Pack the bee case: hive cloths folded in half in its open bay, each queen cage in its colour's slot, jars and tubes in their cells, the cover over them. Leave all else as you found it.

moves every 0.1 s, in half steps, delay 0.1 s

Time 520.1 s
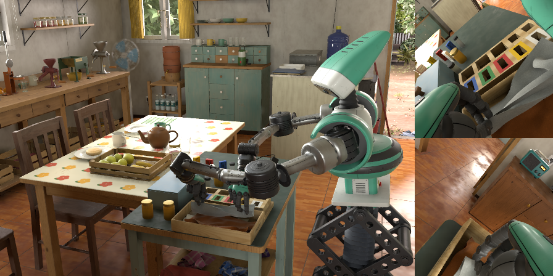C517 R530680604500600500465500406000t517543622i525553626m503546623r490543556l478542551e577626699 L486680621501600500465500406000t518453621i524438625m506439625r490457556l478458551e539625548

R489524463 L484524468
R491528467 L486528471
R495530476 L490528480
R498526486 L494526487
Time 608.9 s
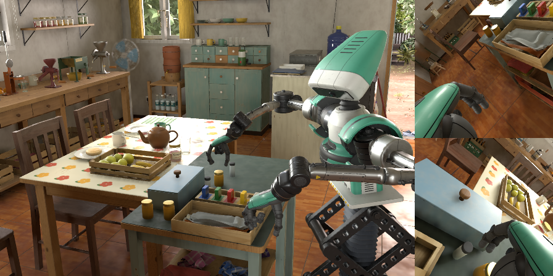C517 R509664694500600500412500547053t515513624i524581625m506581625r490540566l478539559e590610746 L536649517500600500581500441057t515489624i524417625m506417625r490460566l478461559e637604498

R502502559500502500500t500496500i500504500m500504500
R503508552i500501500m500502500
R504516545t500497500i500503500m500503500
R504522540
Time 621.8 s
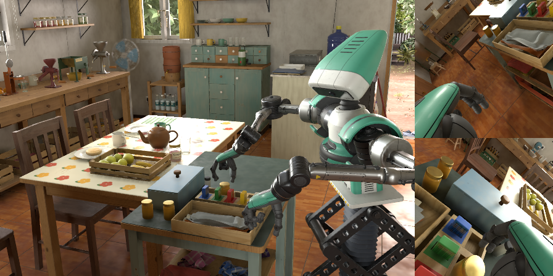C517 R514670665499600500405499532053t515513624i523581625m506581625r490540566l479539559e575612736 L536649517500600500581500441057t515489624i524417625m506417625r490460566l478461559e637603498

R486468527502466499500t500501500i500498500m500498500
R486474531502466499500t500505500m500498500
R484480532500466500500t500502500m500499500
R484490532500466500500t500504500i500498500m500497500
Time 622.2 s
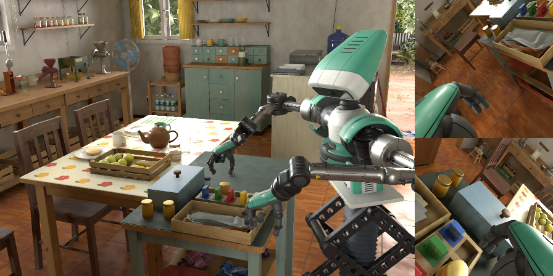C517 R511664670499600500400499508049t515515624i523579625m506579625r490540566l479539559e583610742 L536649517500600500581501441057t515489624i524417625m506417625r490460566l478461559e637603498

R486498531499466498500t500501500i500499500m500499500
R486500531499464498500t500499500
R487500533500464500500t500499500
R487500533500464500500
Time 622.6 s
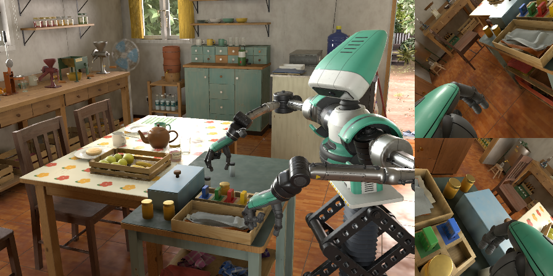C517 R508664677500600500401500483047t515516624i523578625m506578625r490540566l479539559e590610746 L536649517500600500581501441057t515489624i524417625m506417625r490460566l478461559e637603498

R487502533500464500500i500499500
R486502531500464500500
R486502531500466500500t500501500m500499500
R485502529500466500500e506494504
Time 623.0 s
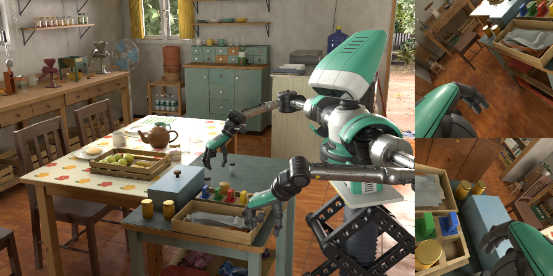C517 R505664683500600500409500459047t515516624i523578625m506578625r490540566l479539559e593610748 L536649517500600500581501441057t515489624i524417625m506417625r490460566l478461559e637603498

R484502528500466500500
R482502527500468500500i500499500
R483504524500468500500m500499500
R482510522500470500500
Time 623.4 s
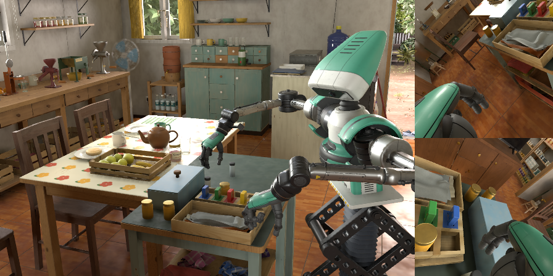C517 R502665689500600500420500439045t515517624i523577626m506577625r490540566l479539559e592610747 L536648517500600500581501441057t515489624i524417625m506417625r490460566l478461559e637604498

R484516521501470502500t500501500
R483526519500472500500
R484528517500476500500
R489520510500486500500
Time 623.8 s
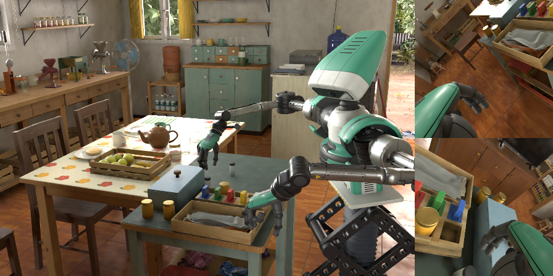C517 R498669693500600500434500425044t515517624i523577626m506576625r490540566l479539559e588612745 L536649517500600500581501441057t515489624i524417625m506417625r490460566l478461559e637604498

hold
hold
hold
R499514503t500503500i500499500m500499500
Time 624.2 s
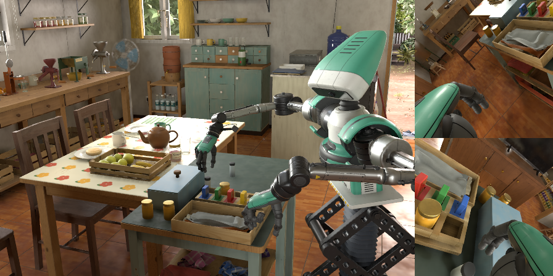C517 R498670694500600500438500422044t515517624i523577626m506576625r490540566l479539559e588612745 L536649517500600500581500441057t515489624i524417625m506417625r490460566l478461559e637604498

R497528504t500508499i500496499m500496499r500501499l500501499
R499538503t500503500i500498500m500498500r500501500l500501500
R500540500t500499500m501500500
R500540500m500501500r500500501l500500501
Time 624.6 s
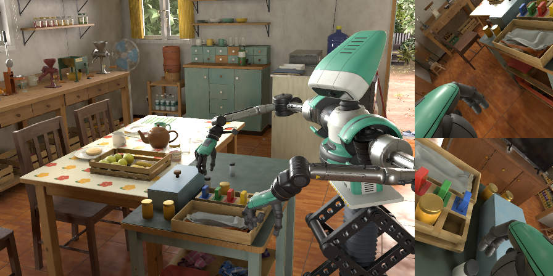C517 R497676695500600500438500422037t515522624i523574625m506574625r490541565l479539559e587614744 L536649517500600500581500441057t515489624i524417625m506417625r490460566l478461559e637604498

R500534500m500501500
R500520500
hold
hold
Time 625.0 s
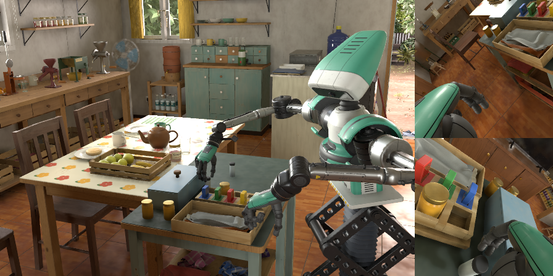C517 R497682695500600500438500422040t515519624i523575625m506575625r490541566l479539560e587616744 L536649517500600500581500441057t515489624i524417625m506417625r490460566l478461559e637604498

hold
Rt500505500i500495500m500495500
hold
Rt500505500i500495500m500495500
Rt500504500i500495500m500495500
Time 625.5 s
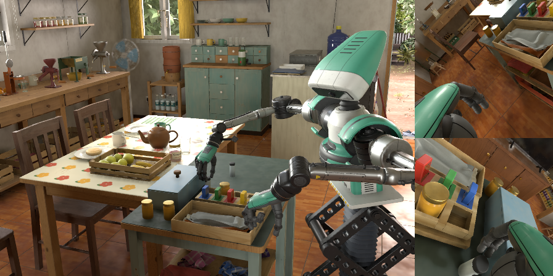C517 R497682695500600500437500422031t515524624i523570626m506570625r490541566l479539560e587616744 L536649517500600500581500441057t515489624i524417625m506417625r490460566l478461559e637604498

Rt500504500i500495500m500495500
Rt500504500i500495500m500495500
Rt500504500i500494500m500495500
Rt500502500i500495500m500498500
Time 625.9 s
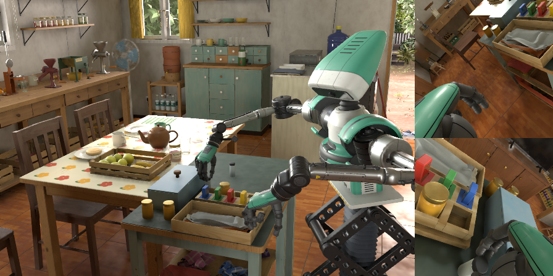C517 R497682695500600500437500422022t515527625i523564626m506565626r490541566l479539560e587616744 L536649517500600500581500441057t515489624i524417625m506417625r490460566l478461559e637604498

Rt500499500m500501500
Rt500506499i500498499m500498499r500500499
Rt501512497i500497498m500495498r500500497l500500498
Rl501500497
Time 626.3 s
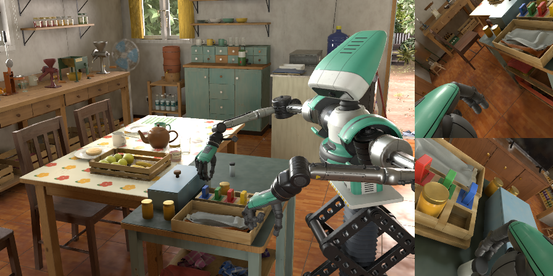C517 R497682695500600500437500422021t515528625i524563625m506564625r490541565l479539559e587616744 L536649517500600500581500441057t515489624i524417625m506417625r490460566l478461559e637604498

Ri499495499r500500497
Rr500500497l501501497
Rm500494498r500500497
Rr500500497l500500498
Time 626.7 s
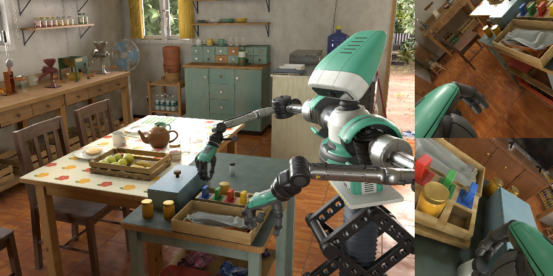C517 R497682695500600500437500422020t515529624i524563626m506564625r490541561l479540555e587616744 L536649517500600500581500441057t515489624i524417625m506417625r490460566l478461559e637604498

Rr500500497l500500498
hold
Rr500501497l500501498
R500494500
R500482500
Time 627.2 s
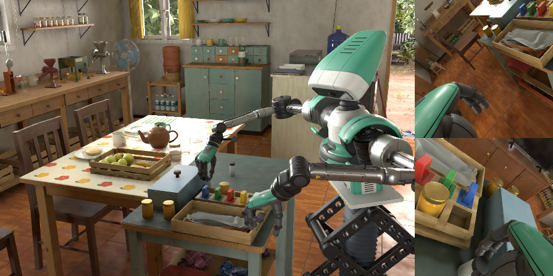C517 R497682695500600500437500422020t515528624i524563626m506564625r490541557l479541553e587616744 L536649517500600500581500441057t515489624i524417625m506417625r490460566l478461559e637604498

R502470499r499501499l500501498
R503462501500502500500e507482505
R510456497500506500500
R522446490500510500500r500501499
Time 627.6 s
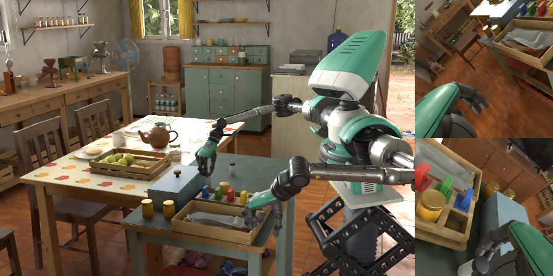C517 R498675695500600500436500423020t515528624i524563626m506564625r490542556l478542551e588613745 L536649517500600500581500441057t515489624i524417625m506417625r490460566l478461559e637604498

R536446483500516500500
R545456478500522500500i499495498
R551470473500526500500t501512497i499494498
R558480468500530500500t501513497m499493498
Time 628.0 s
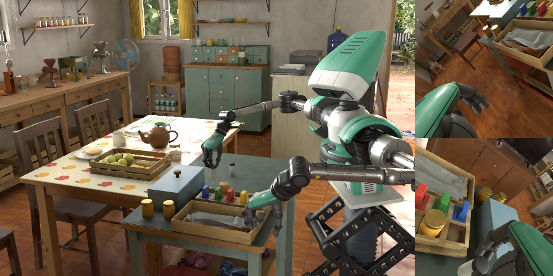C517 R506665690499600500426500433020t515528624i523562625m506564625r490543556l478542551e596610749 L536649517500600500581500441057t515489624i524417625m506417625r490460566l478461559e637604498

R561488466500532500500i499494498
R564492462499532498500
R550494469499524498500
R525496483
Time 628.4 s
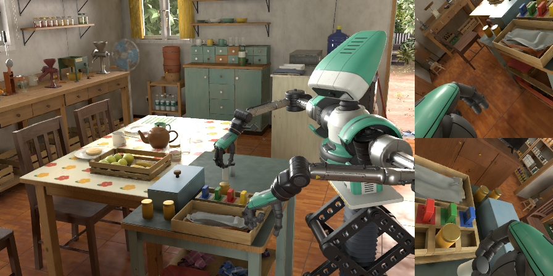C517 R518663683499600500414500450019t515529624i523562625m506564625r490543556l478542551e603610751 L536649517500600500581501441057t515489624i524417625m506417625r490460566l478461559e637604498

hold
hold
hold
hold
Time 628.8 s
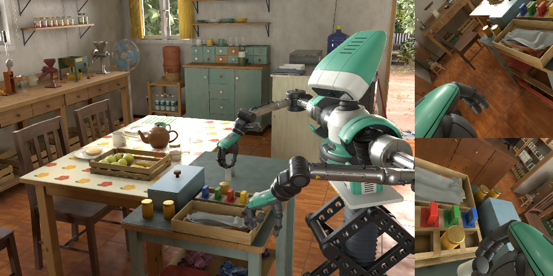C517 R519663682500600500413500451019t515529624i523562625m506564625r490543556l478542551e603610751 L536649517500600500581500441057t515489624i524417625m506417625r490460566l478461559e637604498

hold
R500500500
R498500496 B500500498
R497500493500498500500 B500500496
R496500491 B500500494
R495500489500498500500 B500500493
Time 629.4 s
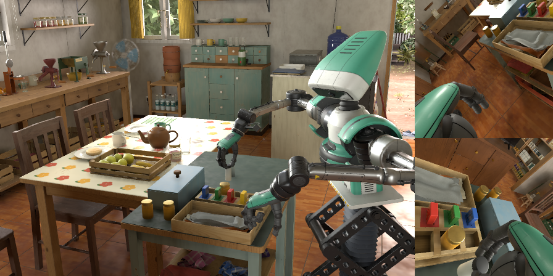C517 R519663682500600500413500451019t515529624i523562625m506564625r490543556l478542551e603610751 L535649518500600500580500440057t515489624i524417625m506417625r490460566l478461559e636604498

R496500487500496500500 B500500492
R494500483 B500500490
R491500482500496500500 B500500488
R490500478500494500500 B500500487
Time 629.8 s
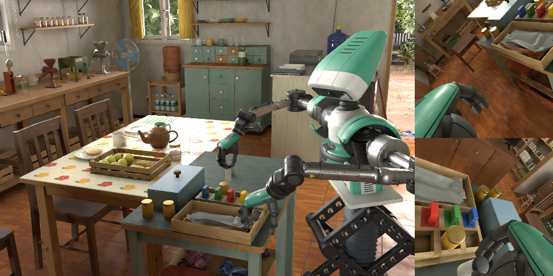C517 R519664682500600500413500451019t515529624i523562625m506564625r490543556l478542551e603610751 L532649521500600500579500438057t515489624i524417625m506417625r490460566l478461559e633604498

R489498477500494500500 B500500486
R490498474500494500500 B500500485
R489500472500494500500e473494491 B500500483
R488500470498492501500 B500500482
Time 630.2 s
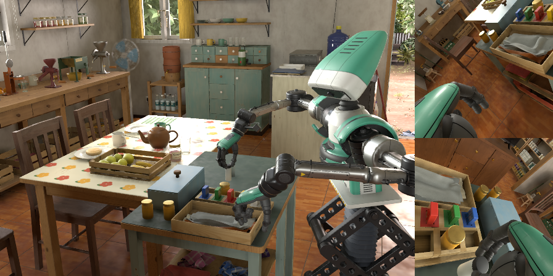C517 R519664682500600500413500451019t515529624i523562625m506564625r490543556l478542551e603610751 L528649525500600500576500435057t515489624i524417625m506417625r490460566l478461559e627604498

R485498469499492503500 B500500481
R485498469501492502500 B500500480
R483498466500492500500 B500500479
R483500464500492500500 B500500477
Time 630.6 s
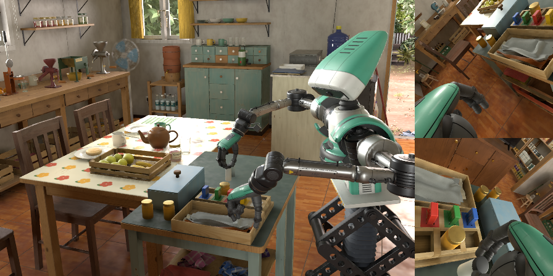C517 R519663682500600500413500451019t515529624i523562625m506564625r490543556l478542551e604610750 L523649531500600500572500431057t515489624i524417625m506417625r490460566l478461559e620604499

R484500463500490500500 B500500477
R484500463500490500500 B500500476
R484500461500490500500 B500500476
R483500460500492500500 B500500475
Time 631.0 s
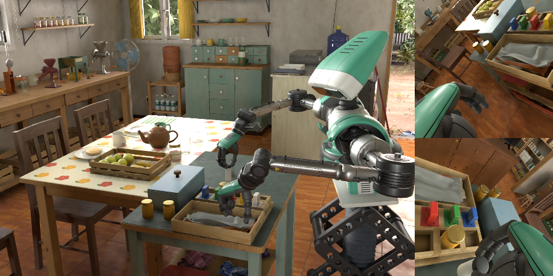C517 R519664683500600500413500451019t515529624i523562625m506564625r490543556l478542551e605610749 L517649539500600500567500426057t515489624i524417625m506417625r490460566l478461559e611604500

R482498458498490501500 B500500475
R482498458498490501500 B500500474
R482498458500490500500e464494482 B500500474
R480500459501490502500 B500500474
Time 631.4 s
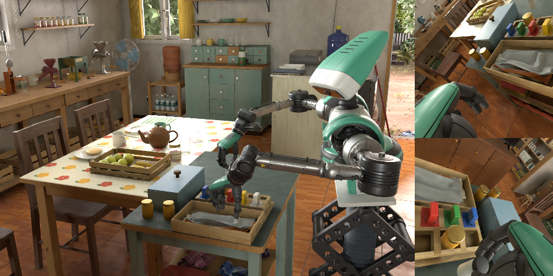C517 R520664683500600499413500451019t515529624i523562625m506564625r490543556l478542551e606610748 L510649548500600500562500421057t515489624i524417625m506417625r490460566l478461559e602604503

R480498459501490502500 B500500474
R482500458500490500500t500513497m501493497 B500500474
R482498458500490500500 B500500474
R483500460500490500500 B500500475
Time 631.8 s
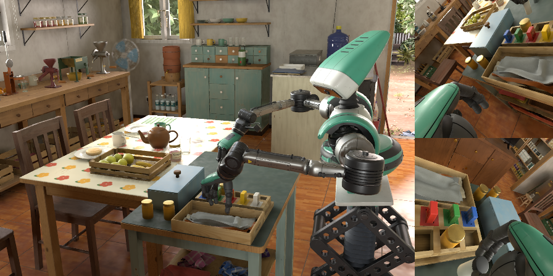C517 R519664683500600500413500451019t515528625i523562625m506564625r490543556l478542551e608610746 L505649558500600500556500417057t515489624i524417625m506417625r490460566l478461559e593603505

R483500460500490500500 B500500475
R483498460498490501500 B500500475
R482498462498490501500 B500500475
R484500463500492500500e468494480 B500500476
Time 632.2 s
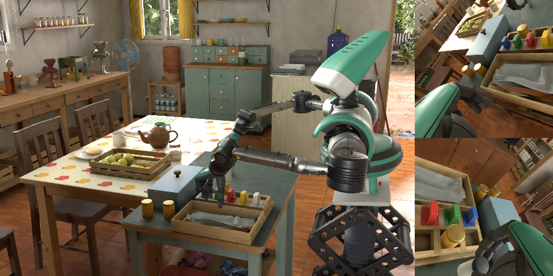C517 R520663683500600500413500451019t515528625i523562625m507564625r490543556l478542551e610611744 L500649567500600500550500413057t515489624i524417625m506417625r490460566l478461559e584603509

R484500463500492500500 B500500477
R484498463501492502500 B500500478
R483498466501492502500 B500500479
R484498468500492500500 B500500480
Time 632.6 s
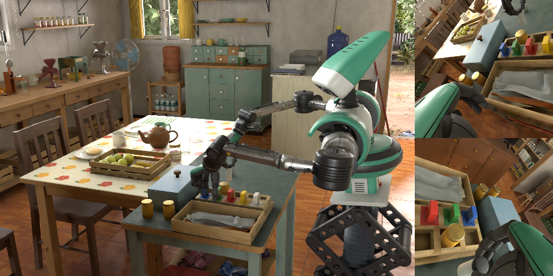C517 R520664683500600500412500452019t515528625i523562625m507564625r490543556l478542551e611610742 L497649576500600500544500410057t515489624i524417625m506417625r490460566l478461559e577604513

R485500469500492500500 B500500481
R488500470500492500500 B500500482
R490500474500494500500 B500500483
R490498476500494500500t501514496i499495499 B500500485
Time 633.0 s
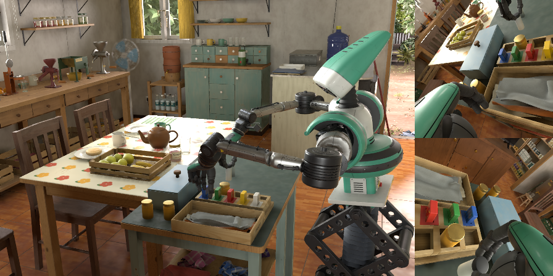C517 R520664683500600500413500451019t515528625i523562625m507564625r490543556l478542551e612611740 L494649584500600500539500408057t515489624i524417625m506417625r490460566l478461559e571604516

R490498478500494500500 B500500486
R490500480500494500500 B500500487
R491500482 B500500488
R492500484498496501500 B500500490
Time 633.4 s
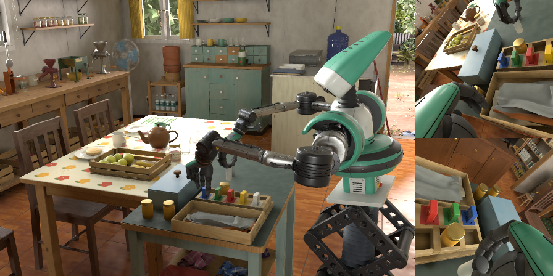C517 R520664684500600500413500451019t515529625i524562626m507564625r490543556l478542551e613611739 L493649590500600500535500406057t515489624i524417625m506417625r490460566l478461559e567604518

R494498487 B500500492
R497500488500498500500 B500500494
R498498492 B500500495
R497500495500498500500 B500500496
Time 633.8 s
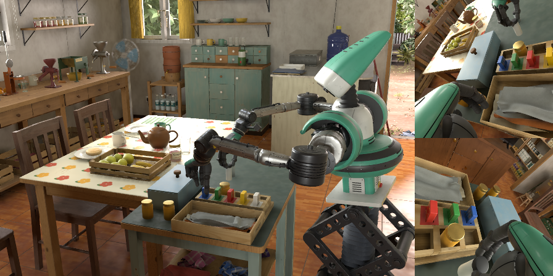C517 R520664684500600500412500452019t515529625i524562626m507564625r490543556l478542551e614612738 L492649593500600500533500406057t515489624i524417625m506417625r490460566l478461559e565604520

hold
R499500498
hold
hold
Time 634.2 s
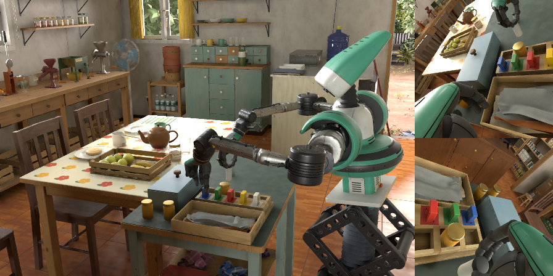C517 R520664684500600499412500452019t515529625i524562626m507564625r490543556l478542551e614612738 L492649594500600500533500405057t515489624i524417625m506417625r490460566l478461559e564604520

hold
R532500483500506500500
R561500466500514500500
R578498454501518502500
R575498448502520499500
